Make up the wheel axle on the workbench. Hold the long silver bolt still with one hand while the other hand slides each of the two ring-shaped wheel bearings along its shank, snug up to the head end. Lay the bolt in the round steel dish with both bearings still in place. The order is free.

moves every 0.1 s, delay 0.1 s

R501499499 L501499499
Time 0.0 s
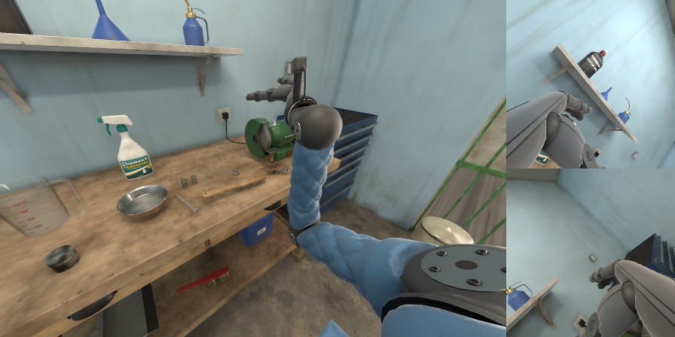C532 R509515367429501571570484570096t517487622i529606624m506607625r482607621e536596323 L392525288570491570569531435096t517513622i529394624m506393625r482393621e394603202 E464531

Rm500498500
Rm500481499r501490501
Rm500456486r504458495
Ri500499500m500444464r505437468
Rm500457457r504447448
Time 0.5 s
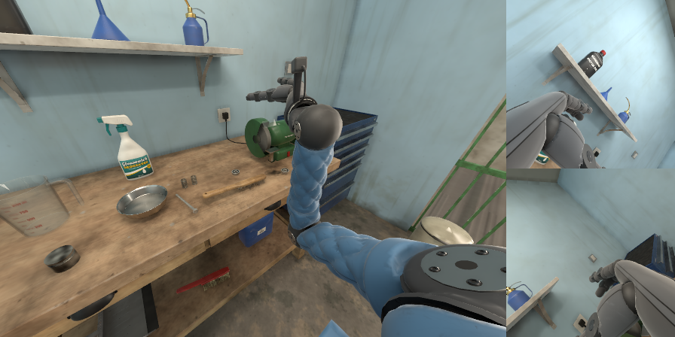C532 R509515367429501571570484570087t517487622i529606624m506575618r484580621e536596323 L392525288570491570569531435096t517513622i529394624m506393625r482393621e394603201 E464531

Rm500480468r501475453
L501498499
Rm500498493r500500492
Rm500500495
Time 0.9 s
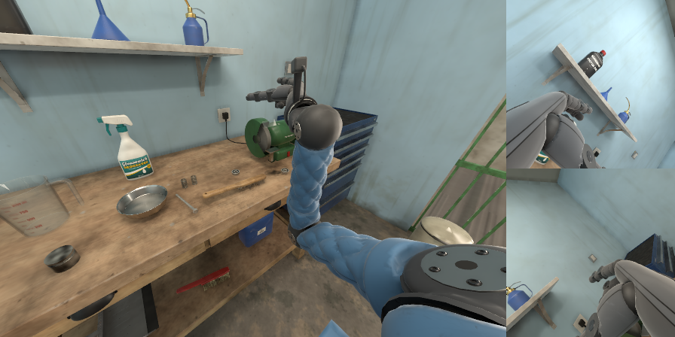C532 R509515367429501571570484570071t517487622i529605624m506544579r487540569e536596323 L392525288570491570569531435096t517513622i529394624m506393625r482393621e394603202 E464531

hold
Lr501511502
Lr504542495
Lr505563468
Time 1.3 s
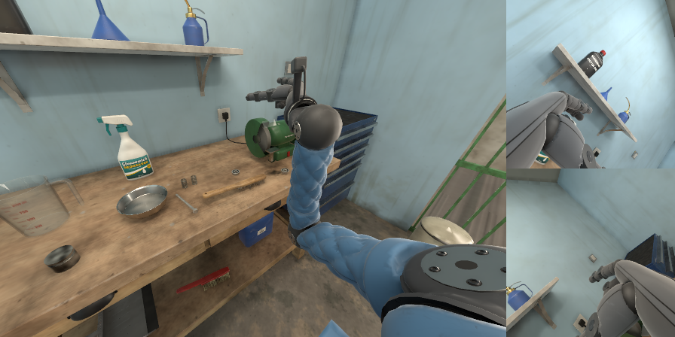C532 R509515367429501571570484570071t517487622i529605624m506544575r487540567e536596323 L392525288570491570569531435096t517513622i529394624m506393625r483399622e394603202 E464531

Lr504553450
Lr501526456
hold
Lr500501493
